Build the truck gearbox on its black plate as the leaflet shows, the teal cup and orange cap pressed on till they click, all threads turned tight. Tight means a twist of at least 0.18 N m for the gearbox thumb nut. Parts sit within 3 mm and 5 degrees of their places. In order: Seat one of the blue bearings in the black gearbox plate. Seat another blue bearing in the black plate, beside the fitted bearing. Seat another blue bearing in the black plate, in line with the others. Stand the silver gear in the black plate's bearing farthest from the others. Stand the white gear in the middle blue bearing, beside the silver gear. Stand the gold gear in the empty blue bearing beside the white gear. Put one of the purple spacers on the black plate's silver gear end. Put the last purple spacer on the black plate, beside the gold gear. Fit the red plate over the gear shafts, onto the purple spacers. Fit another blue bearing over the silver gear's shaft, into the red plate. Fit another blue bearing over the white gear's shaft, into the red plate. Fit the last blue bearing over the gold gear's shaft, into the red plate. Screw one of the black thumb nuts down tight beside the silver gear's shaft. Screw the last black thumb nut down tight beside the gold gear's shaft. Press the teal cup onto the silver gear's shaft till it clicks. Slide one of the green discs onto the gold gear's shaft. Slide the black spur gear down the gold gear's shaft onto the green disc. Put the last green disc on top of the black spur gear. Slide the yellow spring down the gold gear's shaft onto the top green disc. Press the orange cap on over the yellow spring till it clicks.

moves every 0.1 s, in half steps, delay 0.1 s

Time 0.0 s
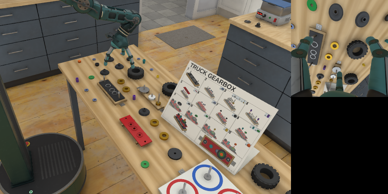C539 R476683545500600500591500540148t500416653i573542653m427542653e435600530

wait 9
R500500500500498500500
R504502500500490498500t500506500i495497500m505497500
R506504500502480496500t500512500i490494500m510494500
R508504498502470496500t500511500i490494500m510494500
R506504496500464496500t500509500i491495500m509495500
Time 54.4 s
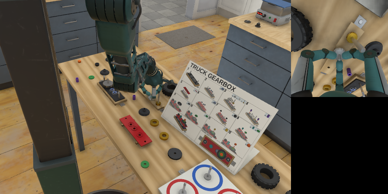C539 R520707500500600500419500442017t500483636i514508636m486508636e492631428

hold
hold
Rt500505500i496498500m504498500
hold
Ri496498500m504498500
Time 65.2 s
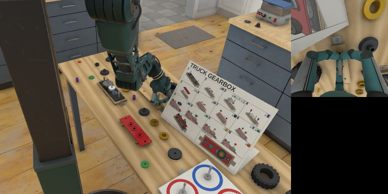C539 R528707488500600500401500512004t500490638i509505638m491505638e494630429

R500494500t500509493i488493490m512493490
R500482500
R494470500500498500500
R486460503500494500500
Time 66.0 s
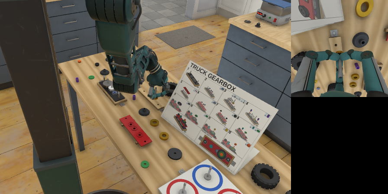C539 R522698490500600500400500504003t500491636i509505636m492505636e491631426

R411478526498464502500
R409482528500464502500
R407488528502464502500
R407492528500464500500
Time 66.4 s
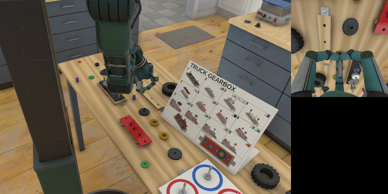C539 R504694495500600500402500480003t500491636i509505636m492505636e485632426

R407496528500462500500
R405500528500462500500
R411512526500466502500
R423524523500472502500
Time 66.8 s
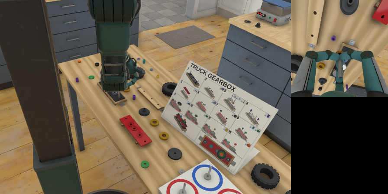C539 R485693501501600500411501455003t500491636i509505636m492505636e479631428

R443530516500480502500
R464524509502488502500
R484514505500494502500
R494506502500496500500
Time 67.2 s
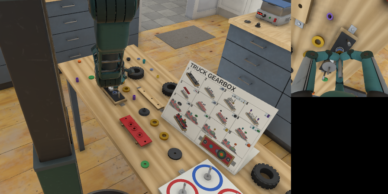C539 R472699504500600500419500441003t500491636i509505636m492505636e475629431

R498502502
hold
R500500500
hold
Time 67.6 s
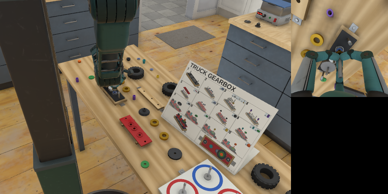C539 R471699505500600500420500440003t500491636i509505636m492505636e474629432

hold
R500502500
R500506500
R500510500
R500512500
R500512500500494500500
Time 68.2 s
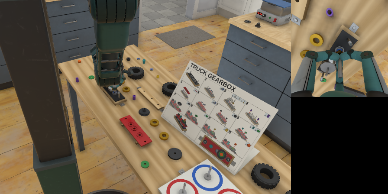C539 R471701505500600500420500440003t500491636i509505636m492505636e474628432

R500510500502488500500
R500510498
R500508498
R500506500500506500500
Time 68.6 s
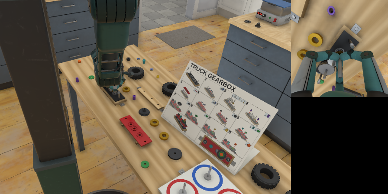C539 R471703505500600500423500436003t500491636i509505636m492505636e474629431

R500506500500512500500
R500504500
hold
hold
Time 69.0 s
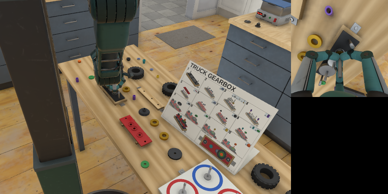C539 R471704505500600501420501440003t500491636i509505636m492505636e474628433

Rt500504498i494496496m506496496
Rt500500499i499500500m501500500
R500502498t500499500i501500500m499500500
R500500498t500498500i501501500m498501500
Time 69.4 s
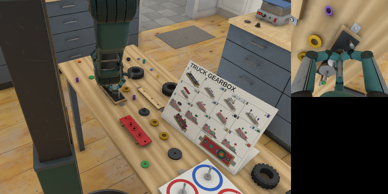C539 R471704505500600501420501440004t500490636i509505636m491505636e474628433

Rt500498500i502501500m498501500
Rt500497500i502501500m498501500
R500500500t500492500i508504500m493504500
R500496500t500490500i509505500m491505500
